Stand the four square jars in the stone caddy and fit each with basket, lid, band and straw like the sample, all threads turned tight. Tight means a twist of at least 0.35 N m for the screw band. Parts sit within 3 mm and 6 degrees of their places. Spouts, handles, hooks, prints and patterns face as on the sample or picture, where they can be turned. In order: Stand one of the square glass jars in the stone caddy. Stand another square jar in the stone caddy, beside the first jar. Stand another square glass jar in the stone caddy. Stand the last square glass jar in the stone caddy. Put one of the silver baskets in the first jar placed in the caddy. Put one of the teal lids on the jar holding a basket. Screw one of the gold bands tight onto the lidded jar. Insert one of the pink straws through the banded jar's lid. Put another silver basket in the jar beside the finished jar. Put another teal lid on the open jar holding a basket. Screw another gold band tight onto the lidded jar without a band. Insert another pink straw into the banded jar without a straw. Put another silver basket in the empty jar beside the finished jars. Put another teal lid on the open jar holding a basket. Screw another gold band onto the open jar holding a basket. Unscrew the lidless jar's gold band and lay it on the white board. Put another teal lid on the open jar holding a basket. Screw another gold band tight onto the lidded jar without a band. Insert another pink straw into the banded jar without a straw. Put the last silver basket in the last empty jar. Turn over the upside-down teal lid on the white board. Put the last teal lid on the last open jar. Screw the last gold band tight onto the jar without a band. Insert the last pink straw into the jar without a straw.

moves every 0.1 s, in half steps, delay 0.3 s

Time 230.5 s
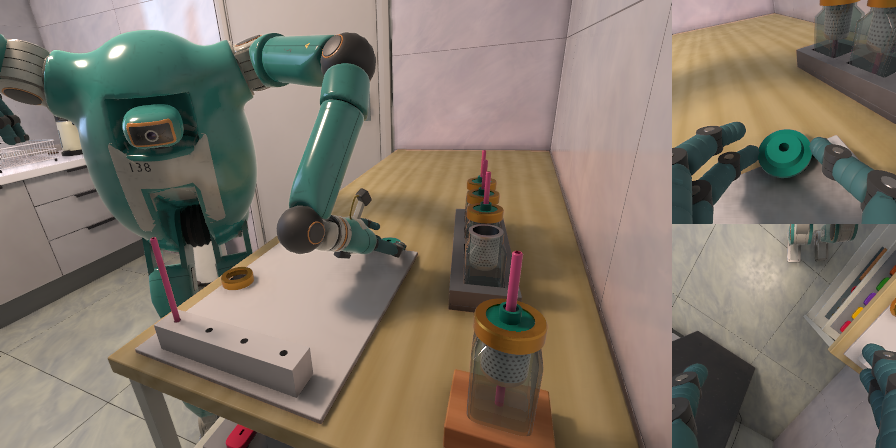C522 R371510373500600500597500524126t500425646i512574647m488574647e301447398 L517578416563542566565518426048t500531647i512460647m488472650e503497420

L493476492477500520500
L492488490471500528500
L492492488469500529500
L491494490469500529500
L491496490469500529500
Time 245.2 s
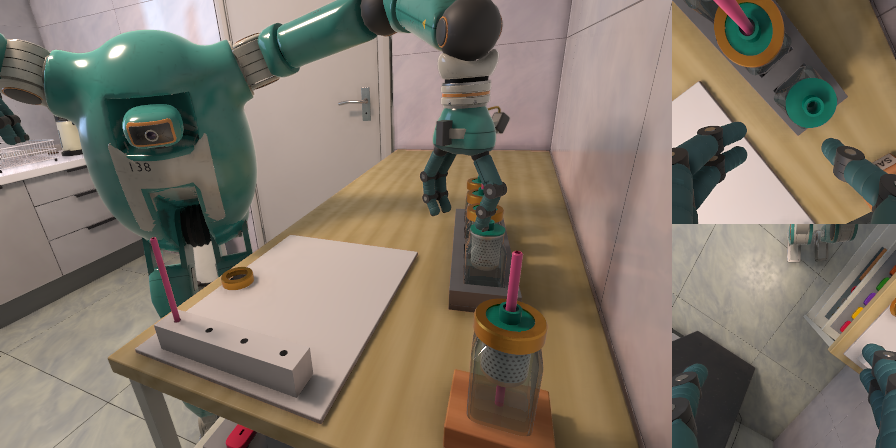C522 R371510373500600500597500524126t500425646i512574647m488574647e301447398 L532551378500600500548500413068t500543646i512458647m488458647e524473449

L372524527501480502500
L372526527501480502500
L372526527501480502500
L372526527501480502500e471490457
L372528527500480500500
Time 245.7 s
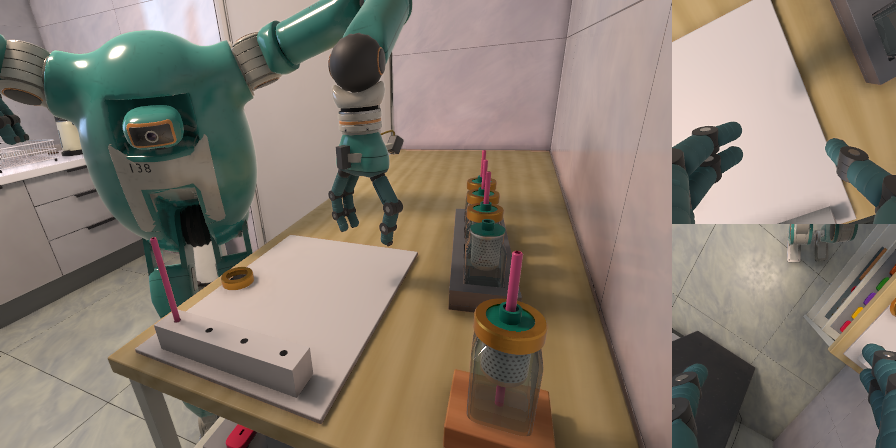C522 R371510373500600500597500524126t500425646i512574647m488574647e300447398 L498558385500600500563500423070t500544645i512457646m488457646e522468448

L374530526500480500500
L376534526501480502500
L386536524501482502500
L402536521501484502500
L429536515501488502500e455518454
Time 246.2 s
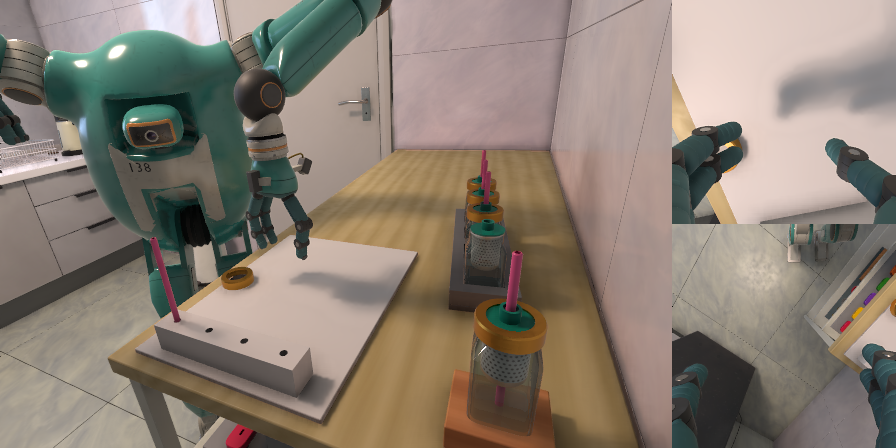C522 R371510373500600500597500524126t500425646i512574647m488574647e301447398 L464566392501600500576500435070t500544645i512457646m488457646e512468432

L455532510
L480520504500496500500
hold
hold
hold
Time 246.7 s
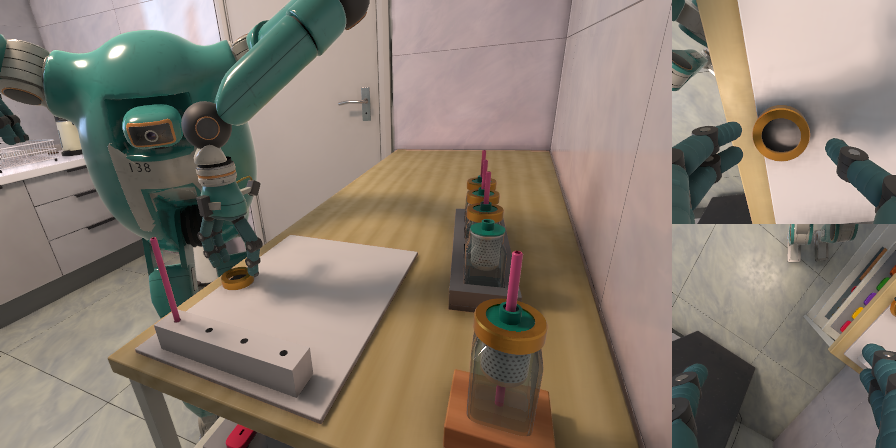C522 R371510373500600500597500524126t500425646i512574647m488574647e301447398 L447574396501600501582500442070t500544645i512457646m488457646e502473421

L500514500t500496500i500504500m500504500
L500528500t500495500i500505500m500505500
L500526500t500495500i500505500m500505500
L502516499t500495500i500505500m500505500
Lt500495500i500505500m500505500
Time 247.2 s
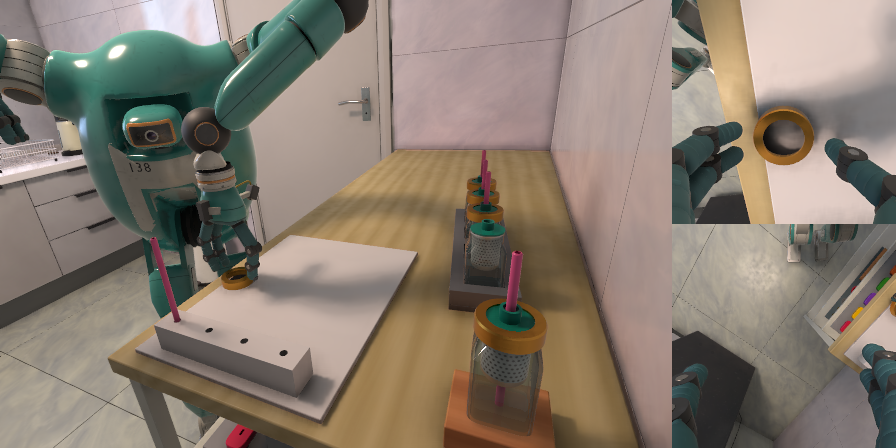C522 R371510373500600500597500524126t500425646i512574647m488574647e301447398 L447577396500600501582500443065t500541645i512459646m488460646e501475420

Lt500495500i500505500m500505500
Lt500495500i500505500m500505500
Lt500495500i500505500m500505500
Lt500500499i500501500m500499500
Lt500490498i500507499m500507499
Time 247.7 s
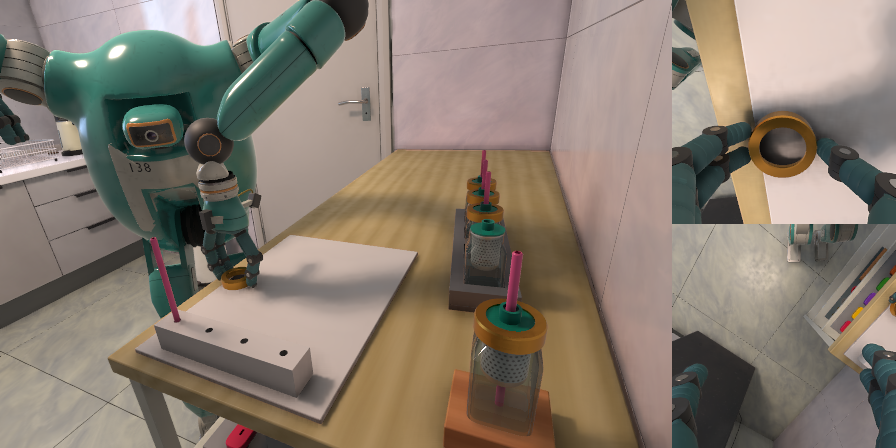C522 R371510373500600500597500524126t500425646i512574647m488574647e301447398 L447579395500600501582500443052t500535646i512466647m488466647e501477420

Lt500479495i500515497m500515497
Lt500472491i500521494m500522494
L502498499i500521494
L514486498500494500500t500473491i500523494m500523494
L532470494500486500500
L561460487500468500500
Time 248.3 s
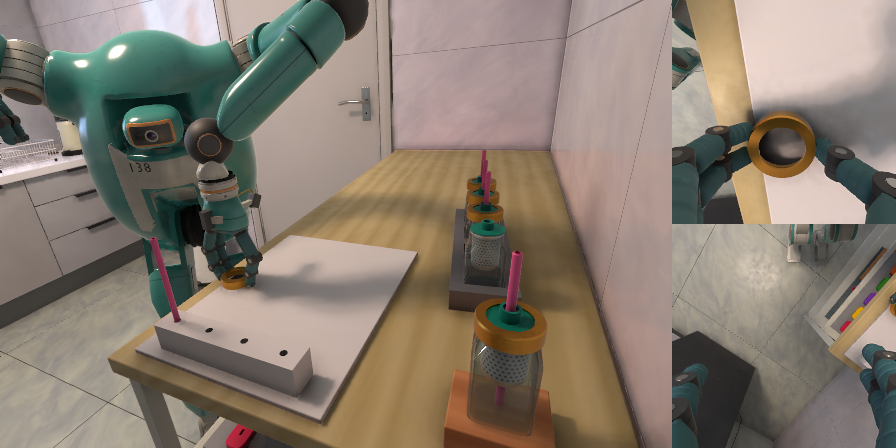C522 R371510373500600500597500524126t500425646i512574647m488574647e301447398 L447579395500600501582500443048t500532645i512467646m488467646e501476420

L585458483500448500500e549470553
L603458479500434500500e552470563
L610456477500428500500e548476564
L615456477500428500500e544480565
L613458478500428500500e536486558
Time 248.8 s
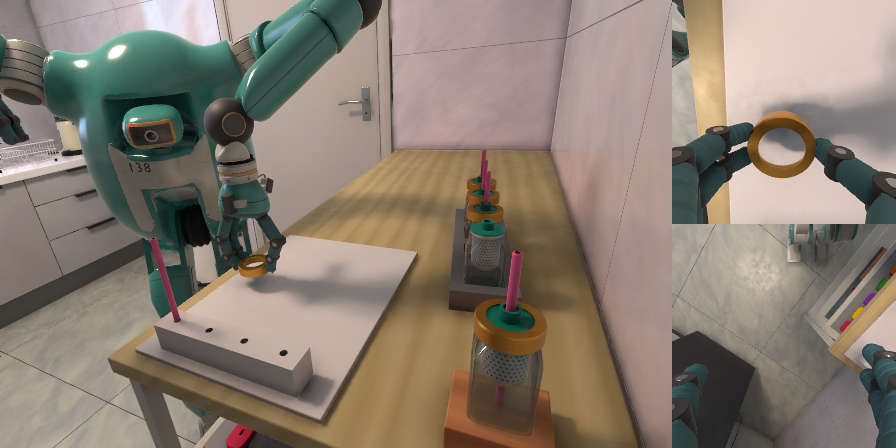C522 R371510373500600500597500524126t500425646i512574647m488574647e301447398 L462570393500600500595500469047t500532645i512468646m488467646e512470432

L612458476500428500500e527486550
L614460476502428499500
L615460477501428497500
L615458477499426498500
L614460476500428500500
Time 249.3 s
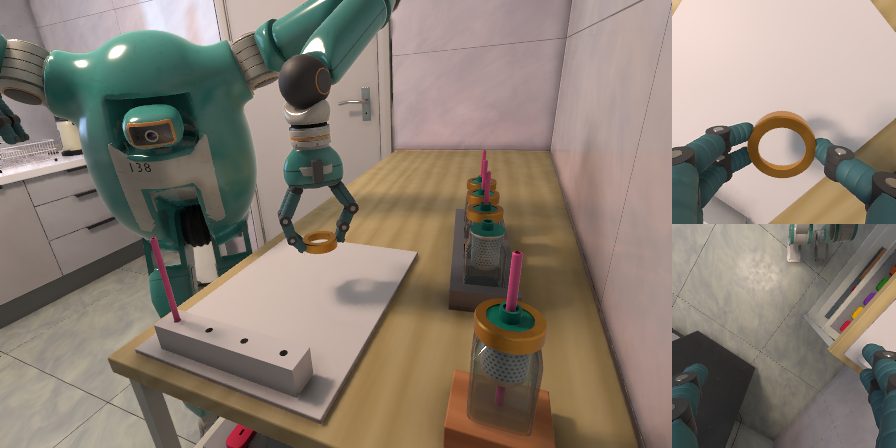C522 R371510373500600500597500524126t500425646i512574647m488574647e301447398 L492559386499600501593501536047t500532645i512468646m488467646e521466447

L614464476500428500500
L614468476499428498500
L615474477499430498500
L606484478499436498500
L592494480499444498500
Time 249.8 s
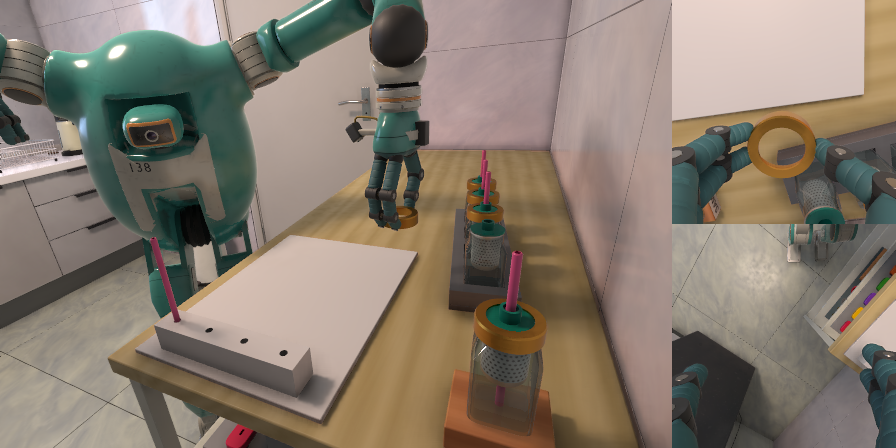C522 R371510373500600500597500524126t500425646i512574647m488574647e301447398 L523548380498600501549500587047t500532645i512468646m488467646e523467450

L565510485499462498500
L539522491499478498500
L520518496500490500500
hold
L500500500499500498500
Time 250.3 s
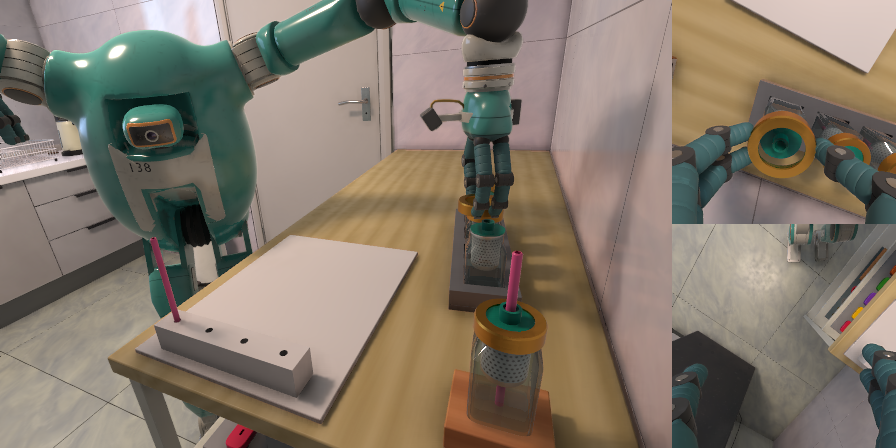C522 R371510373500600500597500524126t500425646i512574647m488574647e301447398 L546547375498600500502500600047t500532645i512468646m488467646e521473442

hold
hold
L501506502500502500500
L503510501500504500500
L501512502
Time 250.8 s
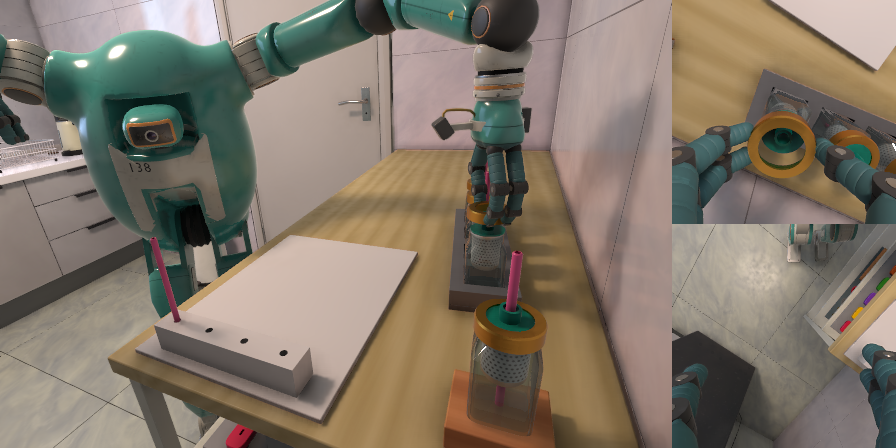C522 R371510373500600500597500524126t500425646i512574647m488574647e301447398 L547549375499600500499500600047t500532645i512468646m488467646e521474442

L500512500
L500516500
L499520498
L500520500
L500516500
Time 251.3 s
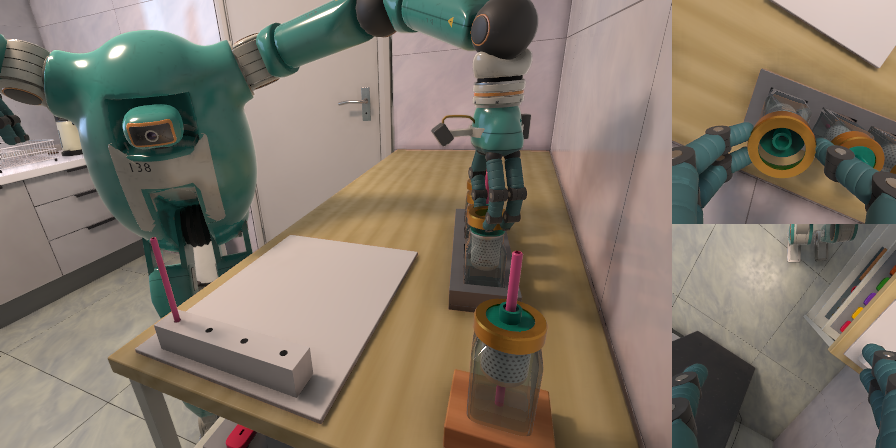C522 R371510373500600500597500524126t500425646i512574647m488574647e301447398 L548551375499600500501500600047t500532645i512468646m488467646e521475442

L500510500
L500506500
hold
L500502500
hold
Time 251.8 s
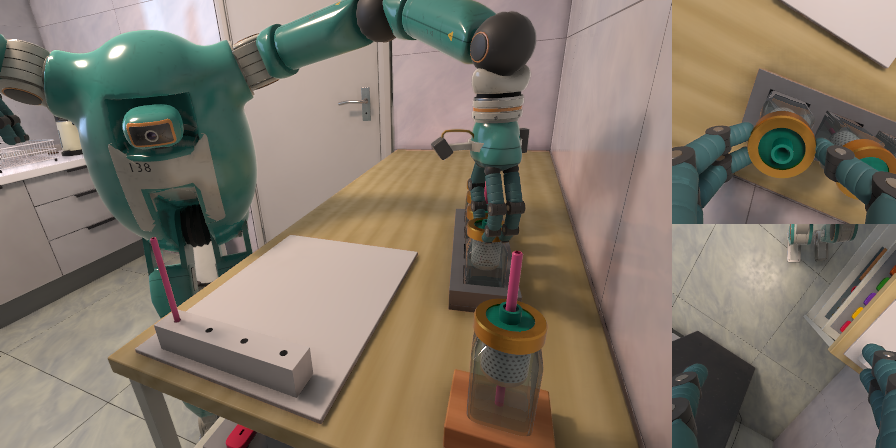C522 R371510373500600500597500524126t500425646i512574647m488574647e301447398 L548556375499600500501500600047t500532645i512468646m488467646e521477441

hold
L500502500502530499500
L500502500502562499500e499500496
L500502500500586500500
L500502500500598500500
L500502500502606499500
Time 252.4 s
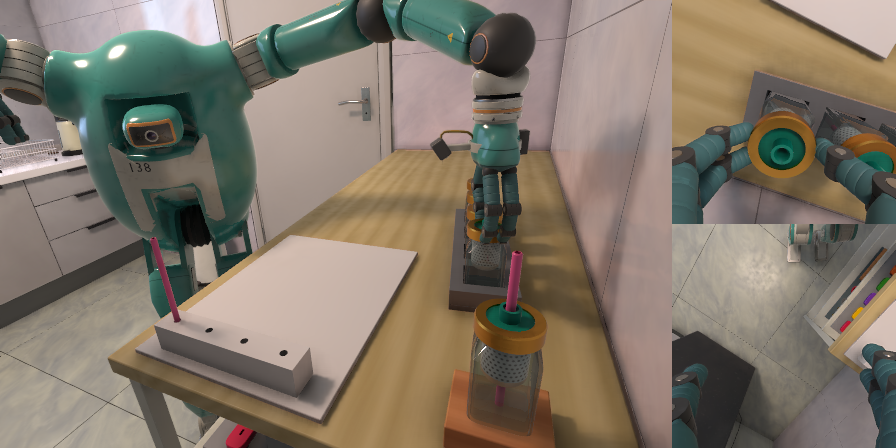C522 R371510373500600500597500524126t500425646i512574647m488574647e301447398 L548556375499600500523500597047t500532645i512468646m488467646e521477441

L500504500502606499500
L500504500502606499500
L499502503500606500500
L499504503500606500500
L501504502502606499500
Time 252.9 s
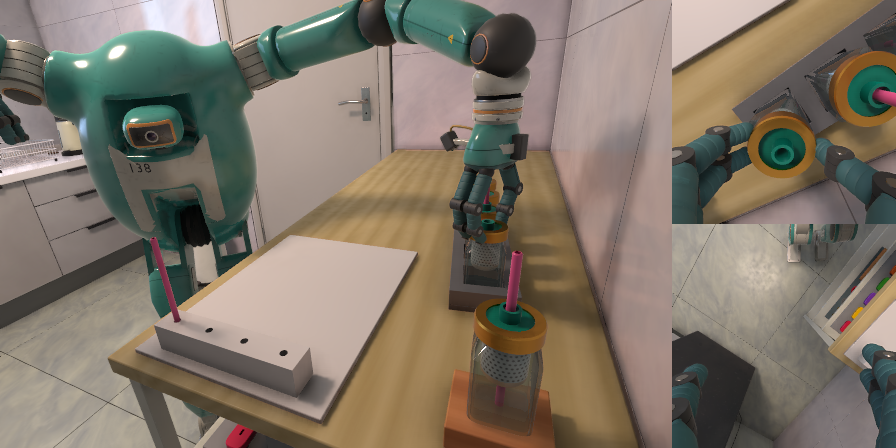C522 R371510373500600500597500524126t500425646i512574647m488574647e300447398 L548556375499600500592501538047t500532645i512468646m488467646e522479442

L501504502502608499500
L501504502500608500500e500502500
L501504502500606500500
L499504503502606499500
L499504504502606499500
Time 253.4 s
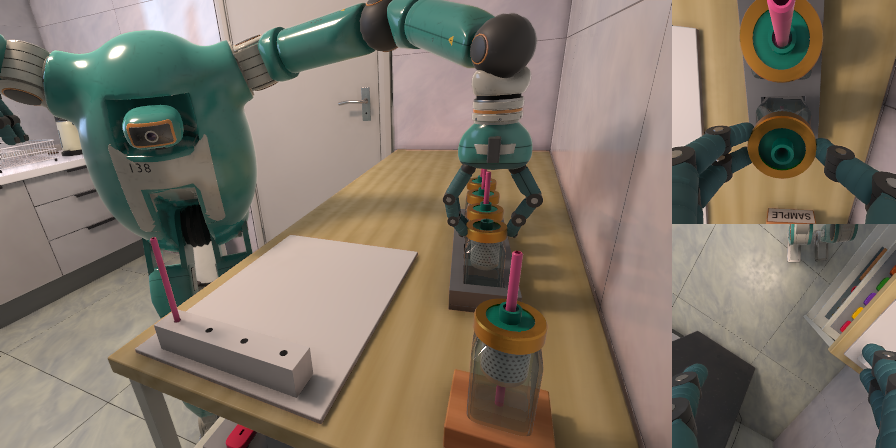C522 R371510373500600500597500524126t500425646i512574647m488574647e301447398 L548556374498600500582501443047t500532645i512468646m488468646e522481442

L501504504500606500500
L501504504500606500500
L501506504500606500500
L501506504502606499500
L501504504502606499500
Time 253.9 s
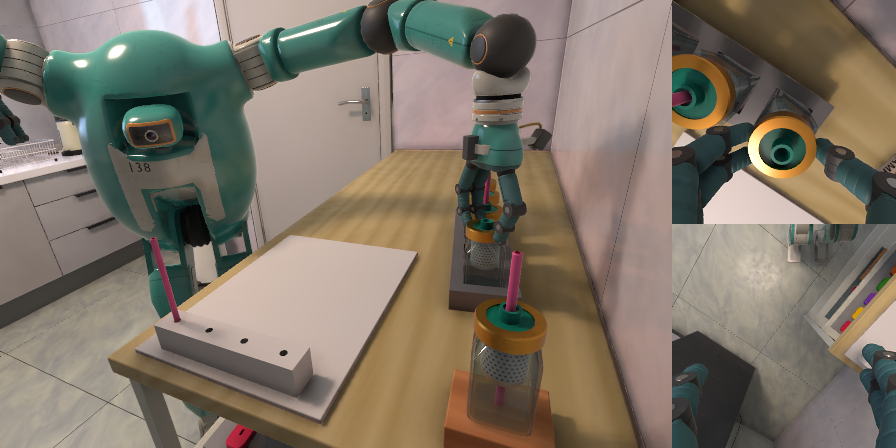C522 R371510373500600500597500524126t500425646i512574647m488574647e301447398 L547556374499600500499500400047t500532645i512468646m488468646e523482443

L501506504500606500500
L501506504500606500500
L501504504502606499500e499502498
L501506502502606499500
L503506501500606500500
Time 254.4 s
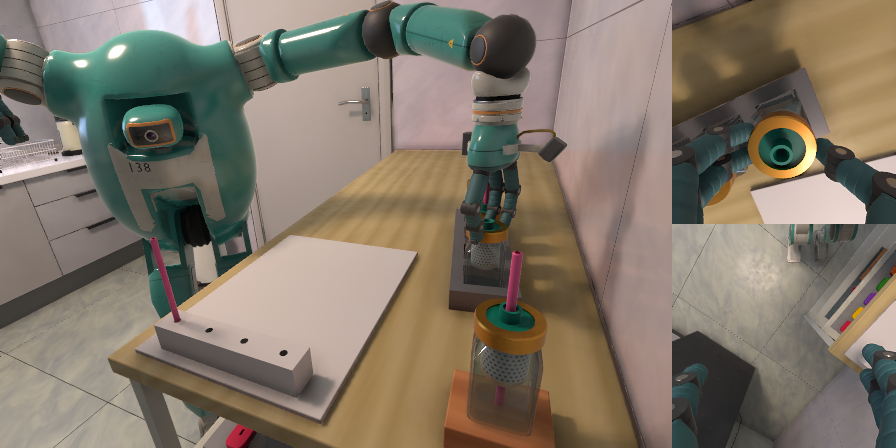C522 R371510373500600500597500524126t500425646i512574647m488574647e301447398 L547556375499600500416499446047t500532645i512468646m488468646e524484444

L503506503500606500500
L503504503500606500500
L503504503502604499500
L503506501503592501500
L503506501501574502500
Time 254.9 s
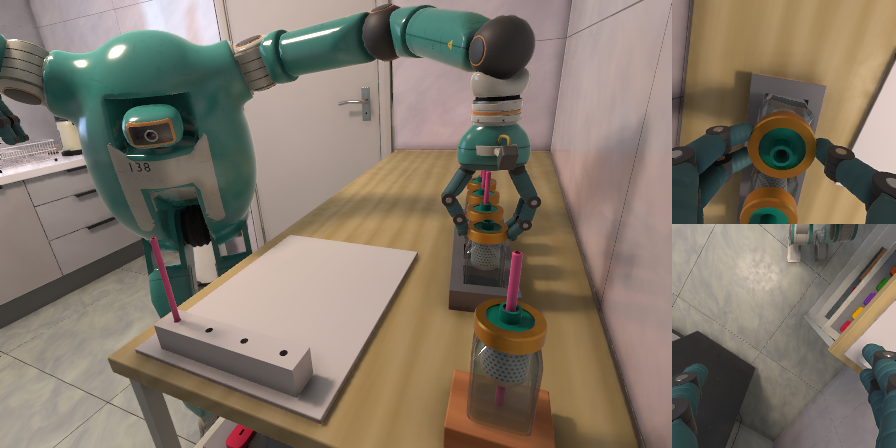C522 R371510373500600500597500524126t500425646i512574647m488574647e301447398 L547556375499600500408499540047t500532645i512468646m488468646e524485444

L501504504500542500500
L501504504500516500500
L503504501
hold
hold
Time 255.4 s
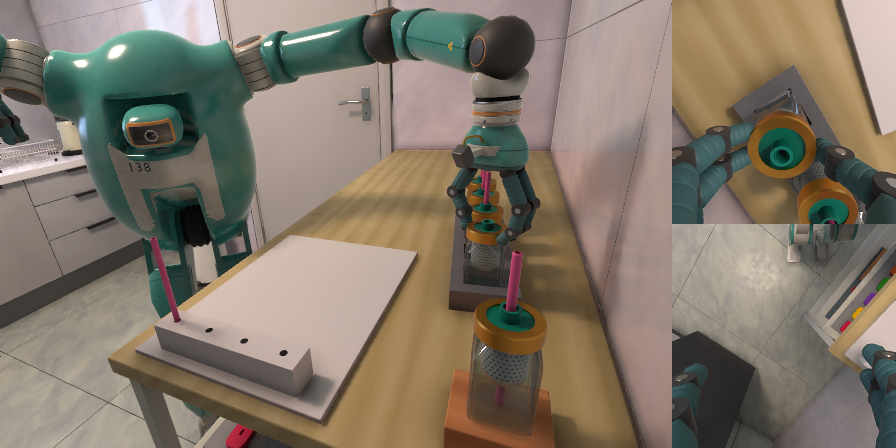C522 R371510373500600500597500524126t500425646i512574647m488574647e301447398 L547556375499600500443499582047t500532645i512468646m488468646e524486444

L500500500500500500500
hold
hold
hold
L501504502502498499500t500477493i500519495m500519495
L501504502502496499500t500490498i500508499m500508499
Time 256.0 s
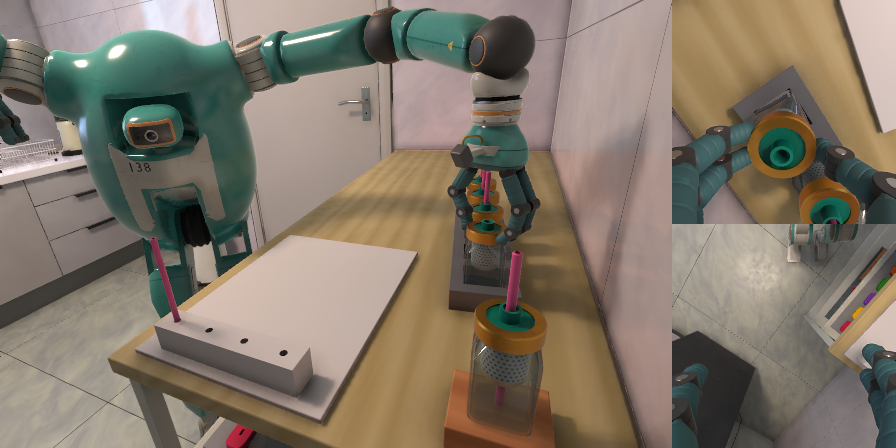C522 R371510373500600500597500524126t500425646i512574647m488574647e301447398 L547556375499600500443500582047t500532645i512468646m488468646e524486444

L503504501503494501500t500501500i500499500m500499500
L503504501501490502500t500502500i500498500m500498500
L501498502500468500500t500503500i500497500m500497500
L501492502500440500500t500503500i500496500m500496500
L500492500500414500500t500503500
L500496500502400499500m500498500
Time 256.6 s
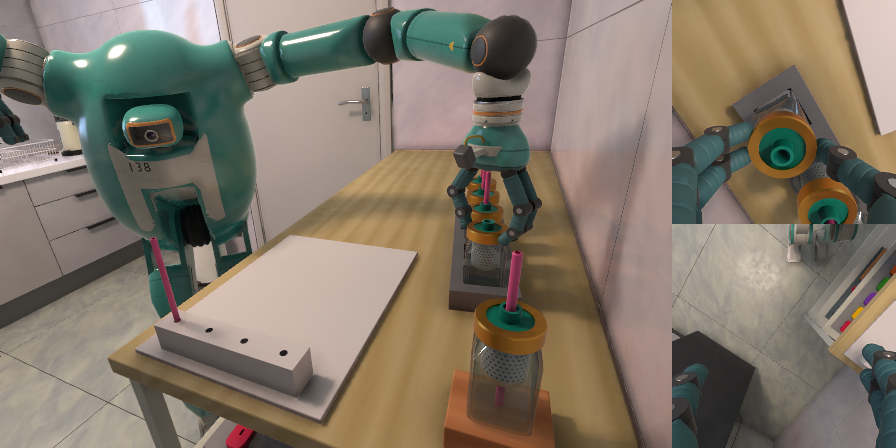C522 R371510373500600500597500524126t500425646i512574647m488574647e301447398 L548556375498600500438499578052t500535645i512466646m488465646e524486444

L500500500500394500500t500502500
L500500500500392500500
L500500500500392500500
L499500498500392500500
L500500500500392500500e497490497
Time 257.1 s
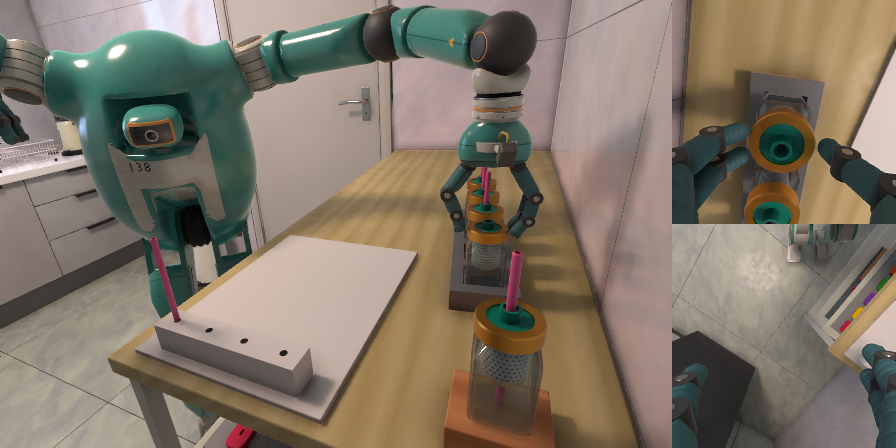C522 R371510373500600500597500524126t500425646i512574647m488574647e301447398 L548555375499600500400499505059t500538645i512462646m488462646e524485444

L500500500500392500500
L500500500500392500500
L500502500500392500500
L502500499500390500500
L500498500500390500500
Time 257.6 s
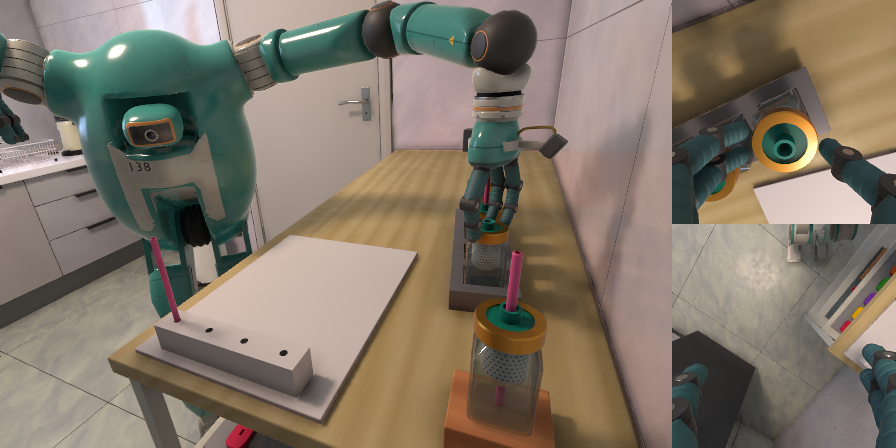C522 R371510373500600500597500524126t500425646i512574647m488574647e301447398 L548555375498600500442499418059t500538645i512462646m488462646e523484444

L500500500500392500500
L500502500500394500500
L500508500500406500500e498494494
L500512500500426500500
L500508500500458500500
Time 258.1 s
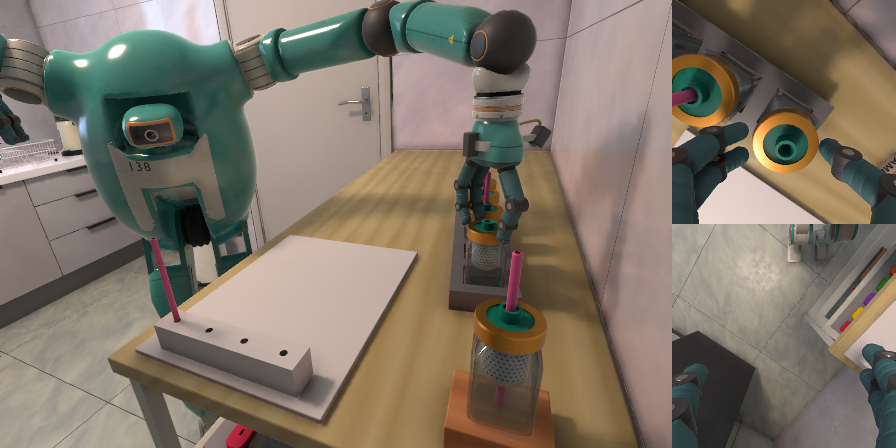C522 R371510373500600500597500524126t500425646i512574647m488574647e301447398 L548555375499600500538500408059t500538645i512462646m488462646e523483444

L500502500501484502500
hold
L500502500
hold
hold
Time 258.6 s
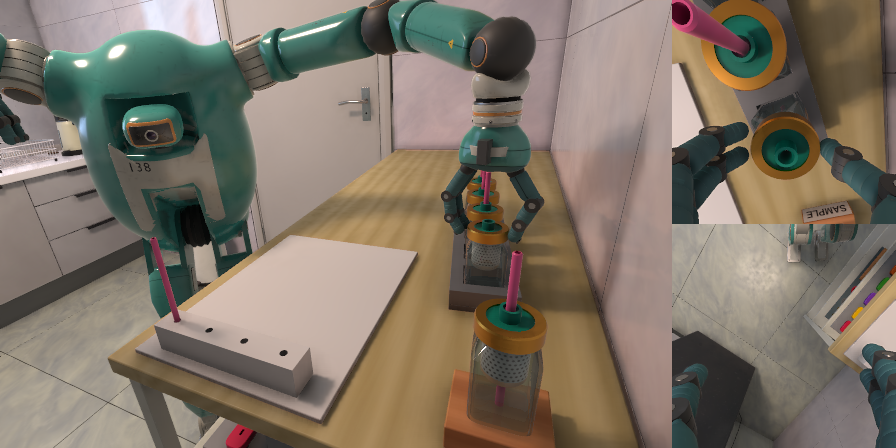C522 R371510373500600500597500524126t500425646i512574647m488574647e301447398 L548556375498600500575501434059t500539645i512462646m488462646e523483443

Lt500495500i500505500m500505500
L500500500500502500500
L500500500500504500500t500499500i500505500m500505500
L498500501500508500500t500502500i500505500m500505500
L498500501500532500500i500505500m500505500
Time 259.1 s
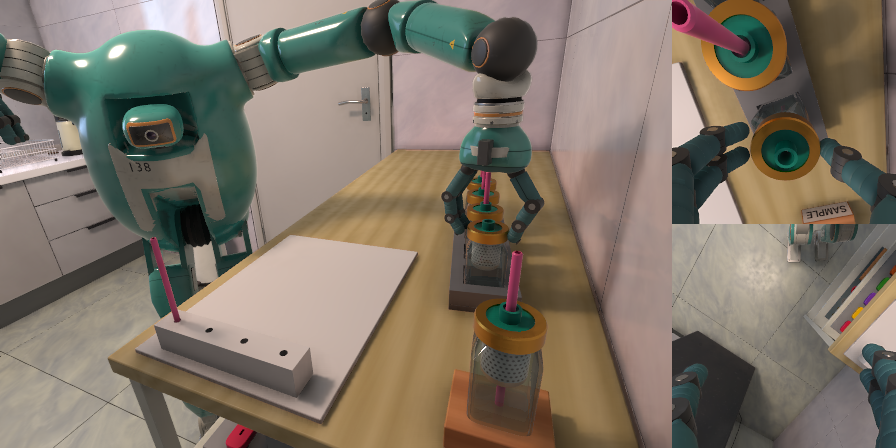C522 R371510373500600500597500524126t500425646i512574647m488574647e301447398 L548557375498600500575501434054t500536645i512465646m488465646e523483443

L501500502499562498500i500505500m500505500
L503500501499586498500i500500501m500499500
L502500499500600500500t500489499i500507499m500506499
L502502499500608500500t500478495i500515496m500514496
L500502500500610500500t500471492i500521494m500521494
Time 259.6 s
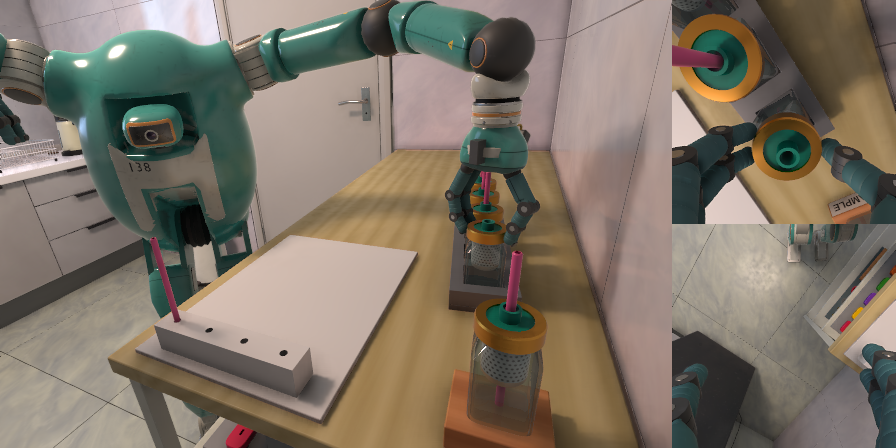C522 R371510373500600500597500524126t500425646i512574647m488574647e301447398 L547556375499600500541500409052t500539645i512469647m488470647e523483444

L498502501500610500500t500473492i500520494
L498500501500610500500t500472492i500522494m500522494
L500500500500610500500
L500502500500610500500e500500500
L500502500500610500500
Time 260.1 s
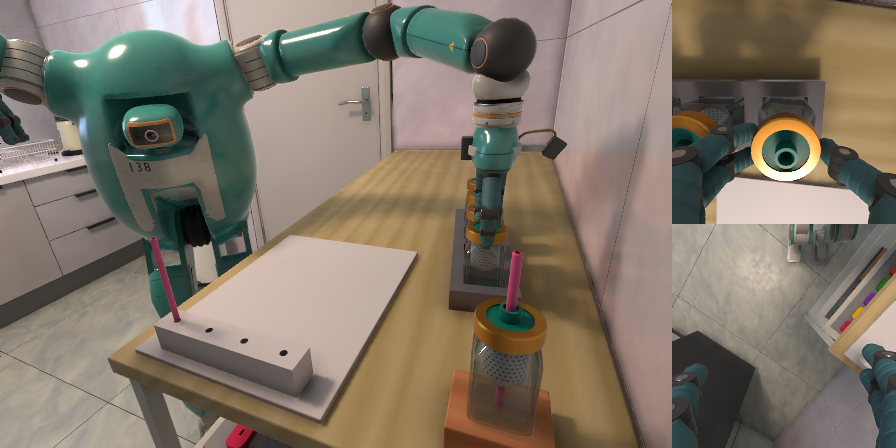C522 R371510373500600500597500524126t500425646i512574647m488574647e301447398 L548557375498600500445499417048t500535645i512471646m488470646e524485444

L498502501500608500500
L499502503500596500500
L499502503499578503500
L499502503501556502500
L499502503501540502500
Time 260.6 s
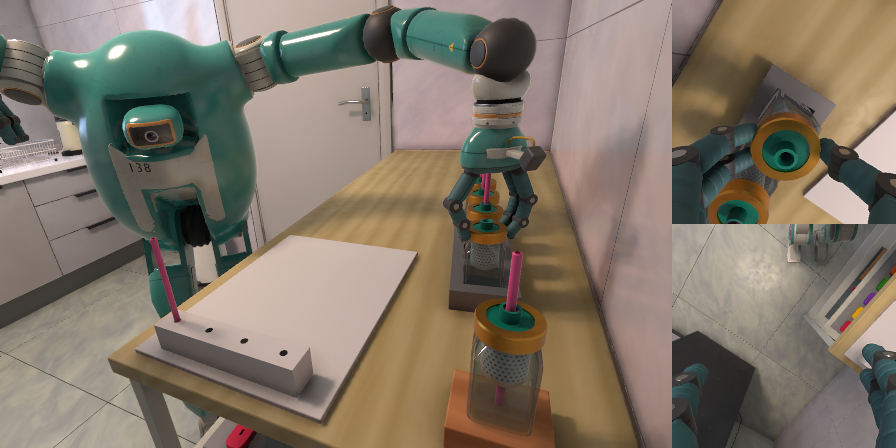C522 R371510373500600500597500524126t500425646i512574647m488574647e301447398 L548557375499600500400499499047t500535645i512471646m488471646e524486444

L499502503501532502500
L499502503500530500500
L499502503500528500500
L499502503501530502500
L499502503501530502500
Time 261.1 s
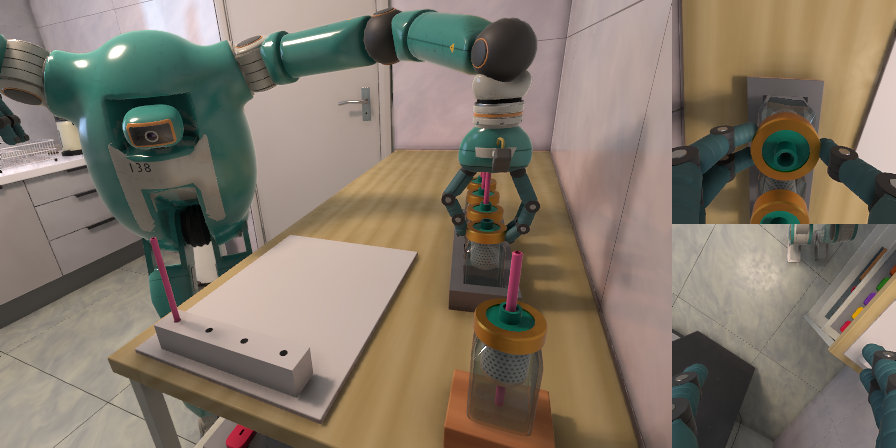C522 R371510373500600500597500524126t500425646i512574647m488574647e301447398 L548557375499600500407499538047t500535645i512471646m488470646e524487444

L499502503503528501500
L499502503503522501500
L499502503501516502500
L499502503501512502500
L499502503500512500500
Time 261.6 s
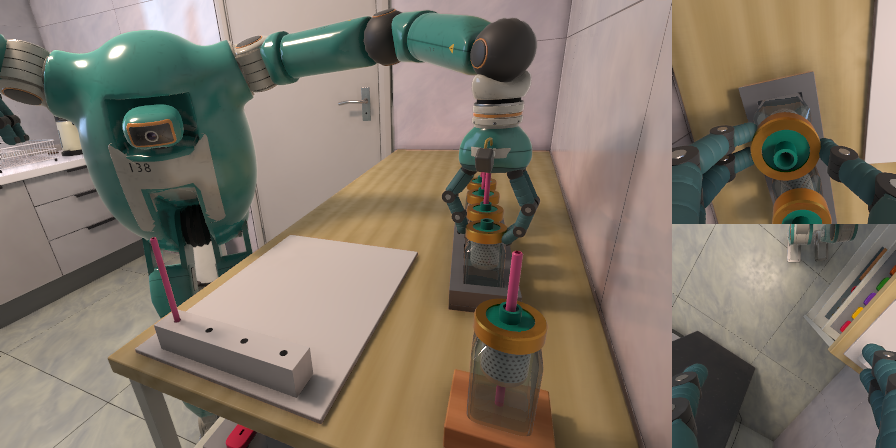C522 R371510373500600500597500524126t500425646i512574647m488574647e301447398 L548557375499600500419499559047t500535645i512471646m488470646e524487444

L499502503502512499500
L499502503503512501500
L499502503501512502500
L500500500500500500500
hold
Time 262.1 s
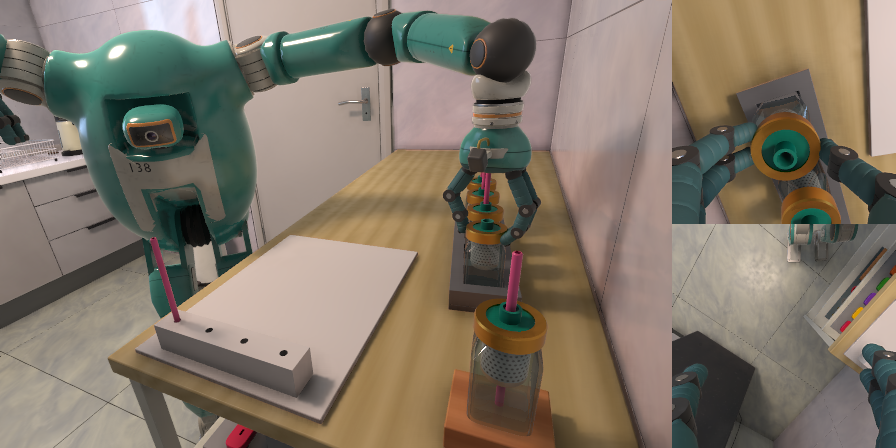C522 R371510373500600500597500524126t500425646i512574647m488574647e301447398 L548557374499600500425499566047t500535645i512471647m488470646e524487444

hold
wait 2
L501500502500500500500t500478494i500518495m500518495
L501500502500498500500t500491499i500507499m500507499
L501500502500500500500t500501500i500499500m500499500
L501496502t500502500i500498500m500498500
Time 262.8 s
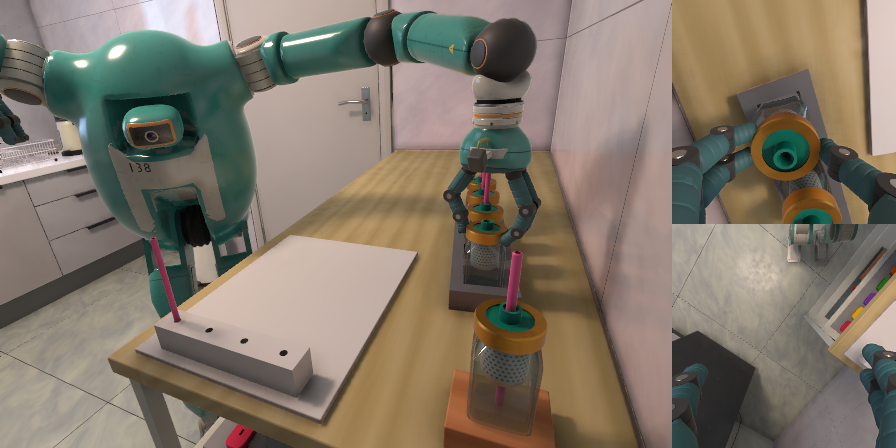C522 R371510373500600500597500524126t500425646i512574647m488574647e301447398 L548557374499600500424499565048t500535645i512471647m488470646e524487444

L501480502t500503500i500497500m500497500
L500462500500502500500t500504500i500497500m500497500
L499468498t500504500i500493500m500495500
Lt500501500i500495500
Lt500499500
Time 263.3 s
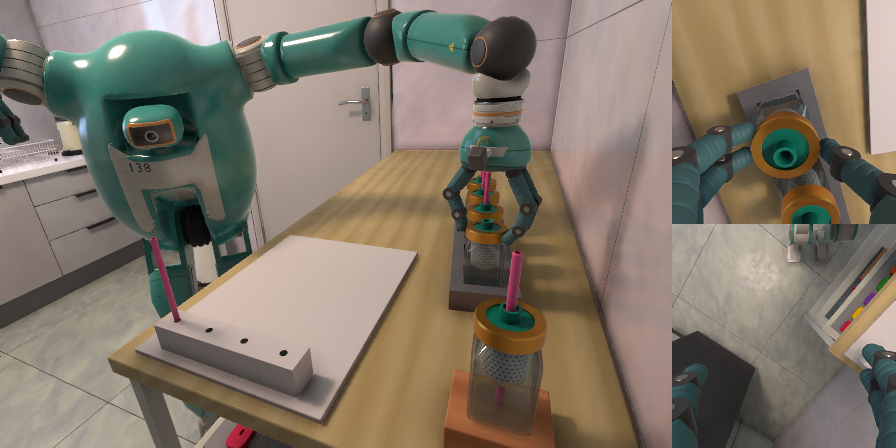C522 R371510373500600500597500524126t500425646i512574647m488574647e301447398 L548554375499600500424499565054t500538645i512467647m488467646e524485445

hold
L497496499t500496500i500504500m500504500
L485480499500496500500t500488500i500512500m500512500
L469464495500492500500t500488500i500512500
L437458489500480500500t500488500i500513500m500512500
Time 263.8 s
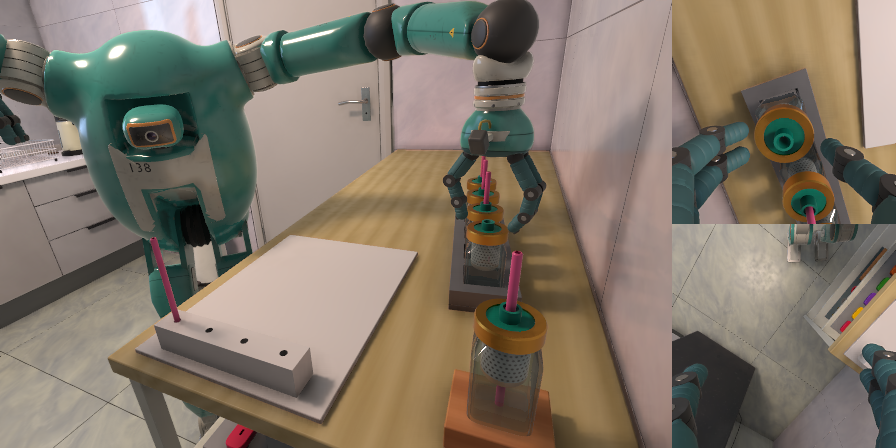C522 R371510373500600500597500524126t500425646i512574647m488574647e301447398 L548551374499600500424499565060t500540645i512462647m488463646e524485445

L407460486500468500500t500497499i500503499m500502499
L387466482501460502500t500489497i500509498m500509498
L378472481501458502500t500498500i500502500m500501500
L373478478501456502500t500490498i500509498m500508499e481478475
L373482478500456500500t500501502i500500501m500500502
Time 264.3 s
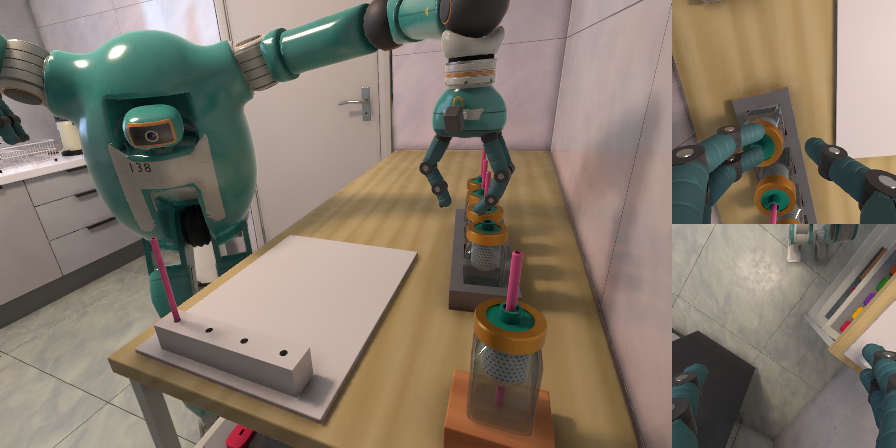C522 R371510373500600500597500524126t500425646i512574647m488574647e301447398 L532542372500600500414500551033t500526645i512476646m488476646e524478446

L374486480500456500500t500494499i500505499m500505499
L374490480501456502500t500503502i500497501m500498501
L375488478501456502500t500503501
L375488478501456502500e454486448
L374490480501456502500e447484446
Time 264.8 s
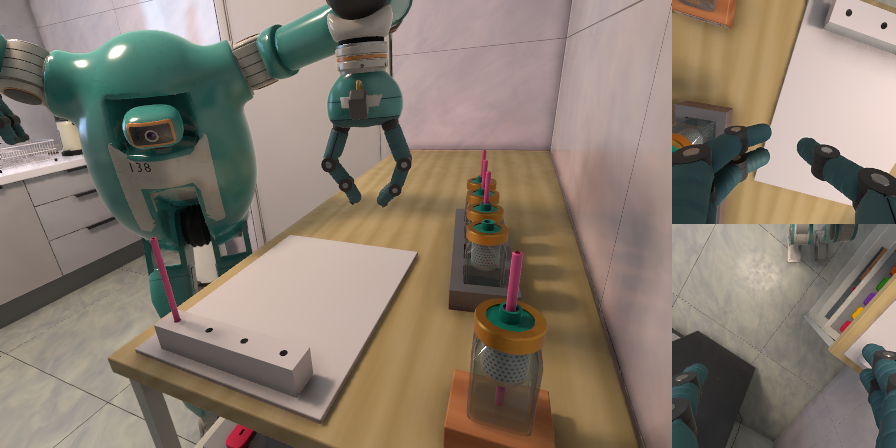C522 R371510373500600500597500524126t500425646i512574647m488574647e301447398 L498537367500600500401500513019t500518644i512482646m488482646e517474437

L374492480500456500500
L373492478500456500500
L374496480500456500500
L385502483501460502500
L400508484499466503500
